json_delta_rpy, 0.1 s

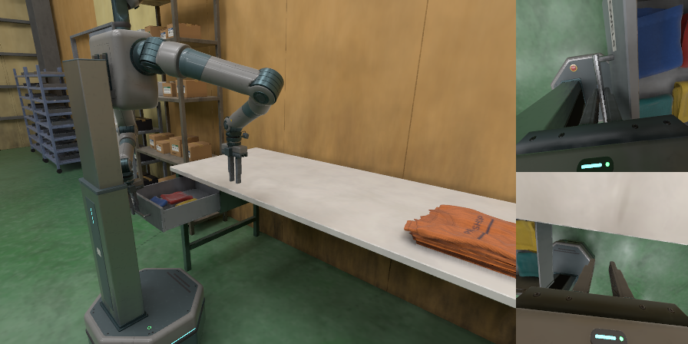R 353 -323 903, 0 0 -100, 0 -100 0, 34. L 59 152 686, 11 0 -99, 99 0 11, 14. Base. Camera -511 -1357 1356, 67 68 -30, 71 -70 -1

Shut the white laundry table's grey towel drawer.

{"left": {"position": {"x": 10.4, "y": 0.0, "z": 0.0}, "rotation": {"roll": 0.2, "pitch": -0.7, "yaw": 0.1}, "grip": 0.00}}
